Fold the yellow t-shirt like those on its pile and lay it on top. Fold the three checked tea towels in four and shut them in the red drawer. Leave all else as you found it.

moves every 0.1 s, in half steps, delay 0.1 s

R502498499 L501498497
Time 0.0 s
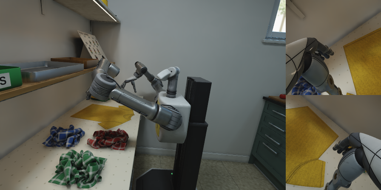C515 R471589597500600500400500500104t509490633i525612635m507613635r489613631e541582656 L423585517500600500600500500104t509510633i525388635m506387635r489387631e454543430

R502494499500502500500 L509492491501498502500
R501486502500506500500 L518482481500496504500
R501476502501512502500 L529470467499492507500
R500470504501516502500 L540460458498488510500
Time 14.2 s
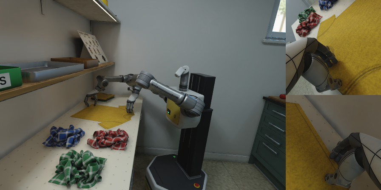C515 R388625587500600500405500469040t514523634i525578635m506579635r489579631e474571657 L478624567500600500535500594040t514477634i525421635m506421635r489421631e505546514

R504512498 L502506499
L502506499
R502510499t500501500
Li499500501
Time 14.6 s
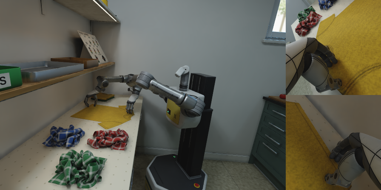C515 R388625587499600500405499469040t514522634i525578635m506579635r489579631e474572657 L478625567500600500535500594040t514477634i525421635m506421635r489421631e504547514

hold
Rm500500501 L502504499m500500501
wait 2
Rt501504500i500497500m500497500r500496500 Lt501497500i500505500m500503500r500504500
Rt501505500i500496500m500495500r500495500 L502504499t501495500i500506500m500505500r500505500
Ri500496500r500495500 Li500507500m500505500r500505500
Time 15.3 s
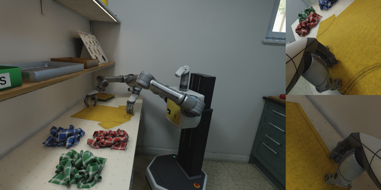C515 R388625587499600500405499469039t514522634i525578635m506578635r489578631e474572657 L478625567500600499535501594039t514477634i525422636m506422635r489422631e505547514

Ri500495500m500495500r500495500 Lt501496500i500508499m500505500r500505500
Rt500501500i500495500m500495500r500495500 Lt501496500i500503499m500506500r500505500
R502508499i500495500r500495500 L503504501t501496500m500506500r500505500
Ri500494500m500495500r500495500 Lt501496500m500506500r500505500
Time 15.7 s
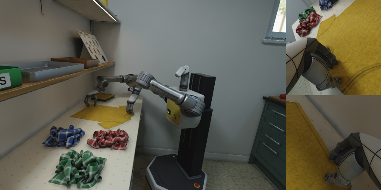C515 R388625587499600500405499469035t514523634i525574636m506573635r489571631e474572657 L478625567500600499534501594029t515472634i525426636m506427636r489429631e505547514

Ri500494500m500495500r500495500 Lt501495500m500503500r500505500
R504510500i500493499m500495500r500495500 Lm500501499r500505500
Ri500492499m500495500r500495500 Lt501495500r500505500
Rm500495500r500495500 Lt501495500r500505500
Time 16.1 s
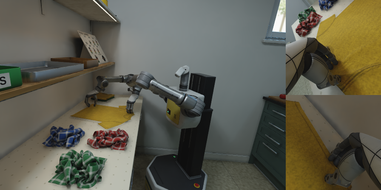C515 R388625587499600500405499469031t514522634i525570636m506568635r489565631e474572657 L478625567500600499534501594024t515468634i525426635m506429636r489435631e505547514

Ri500494500m500495500r500495500 Lt501495500r500505500
Ri500495500m500495500r500495500 Lt501494500r500505500
Ri500494500m500495500r500495500 Lt501493499r500505500
Ri500498500m500495500r500494500 Lt501496499r499500500
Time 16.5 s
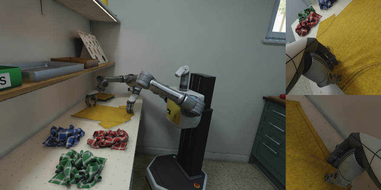C515 R388625587499600500405499469024t514523634i525564636m506562635r489559632e474572657 L478625567500600500535500594022t516466635i525426635m506430635r489441632e504547514

R504508500m500495500r500494500 Lt502482494i499509498m500505499r500491500
Ri499499499m500494500 Lt504469487i498517495m500509497
R504510500m500494500 Lt505463481i497522493m500511496
Rm500494499 L503502501t502476487
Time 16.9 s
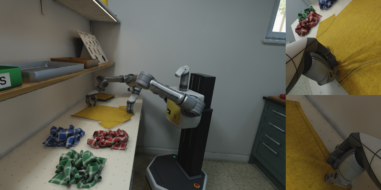C515 R388625587499600500405499469021t514522634i525563636m506557636r489552632e474572657 L478625567500600500535500594000t519450630i524433634m506434634r489436631e504547514

Rt502514498i499494498m500498498r500501500 L503502501t502479488m499509497
R504508500t503529493i498486495m499494496 L502504499t502478488r500501500
Rt505541485i497479491m499491494r500500499 Lt502478487i499516494m499510496r500502500
R501508497t504537484i497482491m499491495r500499500 Lt502478487
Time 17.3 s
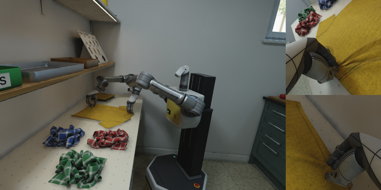C515 R389625587500600500405500469006t516532633i524556634m506552634r489552632e474572657 L478626567500600500535500594000t519446629i524435634m506434634r489434631e504547514

Rt503531486i497484493m500491496 Lt502478487
R502506499t503531486m500490496 Lt502477487
Rt504532485i495483492m499489495 Lt502477487
Rt504533485i495482492 Lt502477487m500510496
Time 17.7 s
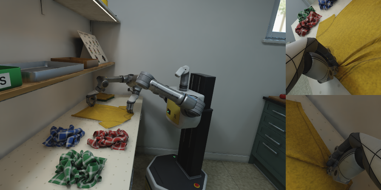C515 R388626587500600500405500469000t517538632i525552633m508550634r489551632e474572657 L478626567500600500535500594000t520446629i524435634m506434634r489436631e504547514

R502508499t504533485i494482492m499490495 Lt502477487i498516494r500501500
Rt504534484i494481491 Lt502477487
Rt504535483i495481490 Lt502477486m500511496
Rt504534483i494481490 L502504499t502477486i498517493
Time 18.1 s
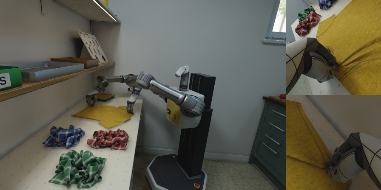C515 R388625587499600500405499469000t517540633i525551634m505548633r489551632e474572657 L478625567500600500535500594000t520446630i524435634m506434634r489437631e504547514

R502508499t504533484 Lt502477486
Rt504533484 Lt502477486
Rt504533484 Lt502476486
Rt504533483i494481490 Lt502476486
Rt504533483 Lt502476486r500501500
R502506499t504533483 L502502499t502476486
Rt503529485i494480489m500495497 Lt502476486
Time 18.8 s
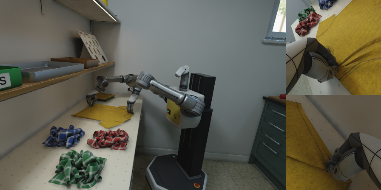C515 R389625587499600500405499469000t518545631i525551635m505545632r489551632e474572657 L478625567500600500535500594000t520446630i524435634m506434634r489437631e504547514

Rt503529485 L502504499t502476486m499512496
R502508499t503529485 Lt502476486
Rt503529485 Lt502476486
Rt503529485i493478489 Lt502476485
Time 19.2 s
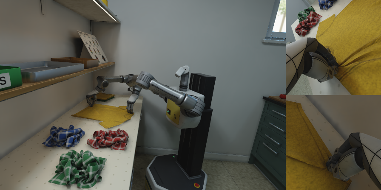C515 R389625587499600500405499469000t518546631i525552635m506544632r489551632e474572657 L478625567500600500535500594000t519446630i524435634m506434635r489438631e504547514

Rt503529485 Lt502476485
Rt503528485 Lt502475485
Rt503528485m500498499 Lt502475485
Rt503528485 Lt502475485
R503504497t503528485 L502500499t502475485
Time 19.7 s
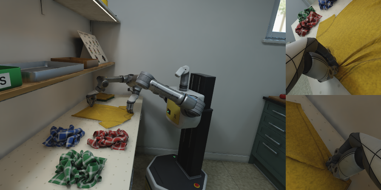C515 R388625587499600500405499469000t518547631i526552635m505542630r489551632e474572657 L478625567500600500535500594000t519446630i524436634m506435635r489438631e504547514

R503496497t503528485 L502494499t502475485
R503488497t503528485 L502486499t502475485e505488502
R504476498t503528485 L504476498t503475485i498516494e510478502
R504466500t503527485 L504468498t503475485r500501500
